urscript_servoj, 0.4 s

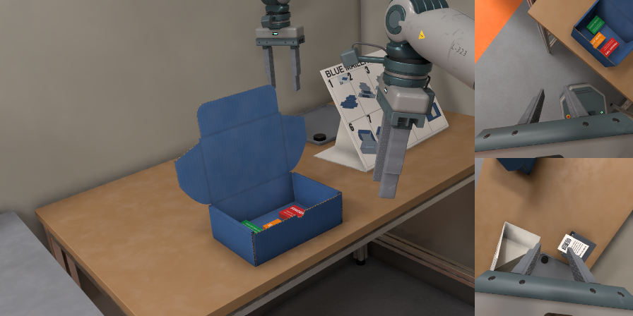R joints 70 60 -92 101 77 -74 -18, 556 -397 1000, -1 1 -100, 88 -48 -2, 67. L joints 18 53 -40 140 46 -102 62, 396 288 1014, 17 0 -98, 0 -100 0, 50. Torso joints 929. Base. Camera 532 1077 1402, 11 -92 -38, -99 -8 -10
servoj([1.2289, 1.0449, -1.5987, 1.7569, 1.3491, -1.2910, -0.3222]) # right
rq_move(121) # right
servoj([0.3176, 0.9334, -0.6970, 2.4520, 0.7942, -1.7717, 1.0766]) # left
rq_move(156) # left
set_torso([0.929])
set_base([0.000, 0.000, 0.0000])

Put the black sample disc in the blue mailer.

servoj([1.0703, 1.1944, -1.6604, 1.7149, 1.2801, -1.0530, -0.8808]) # right
rq_move(129) # right
set_base([0.000, 0.000, 0.0004])
